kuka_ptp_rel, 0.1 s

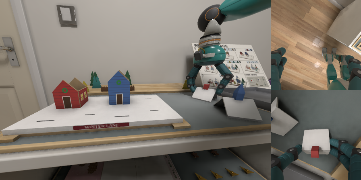R joints 107 131 -89 130 104 -79 20, 293 -457 46, -10 0 -99, 99 2 -10, 58, tips 0 -38 145, 12 37 146, -12 37 146. L joints 130 96 -72 115 -64 104 -38, 423 303 211, 0 0 -100, 0 -100 0, 126, tips 0 75 145, 12 -74 147, -12 -74 147. Torso joints 355. Base. Head -34 14. Camera 168 -53 126, 80 -55 -25, -57 -82 0

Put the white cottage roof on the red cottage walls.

R: PTP_REL {A1 0.28, A2 0.31, A3 0.97, A4 -0.09, A5 0.73, A6 -1.07, A7 -0.15}
R: GRIP(42.9)
R: SET_thumb({thumb_x 0.0, thumb_y 5.4, thumb_z 0.1})
R: SET_index({index_x 0.0, index_y -2.6, index_z 0.0})
R: SET_middle({middle_x 0.0, middle_y -2.5, middle_z 0.0})
